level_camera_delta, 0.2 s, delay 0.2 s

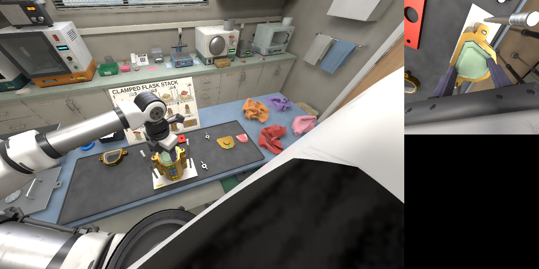R -136 440 287, 0 100 -1, 85 0 -53, 59. Base. Camera 610, 0 75 66, 100 0 0

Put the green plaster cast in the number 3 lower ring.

R500500500500500500510
